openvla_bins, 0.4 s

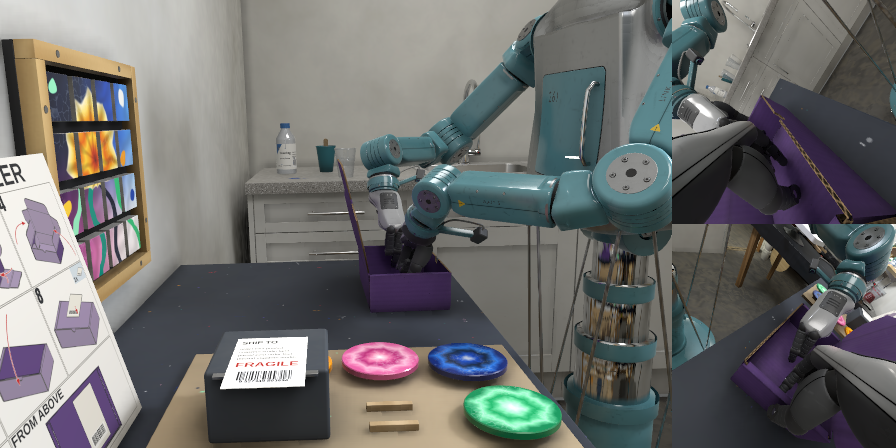R 116 71 1142, 1 93 36, 4 36 -93, 6, tips 15 31 123, 16 61 124, 7 44 66. L 126 115 1029, -27 94 19, -1 20 -98, 16, tips 13 -27 123, 14 -74 125, 6 -43 72. Base. Camera 322, -2 -98 -18

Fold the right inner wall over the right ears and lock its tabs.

129 131 128 142 126 128 0 129 130 126 129 126 127 128 128 128 128 128 128 128 128 128 62 128 128 128 128 128 128 128 128 128 128 128 128
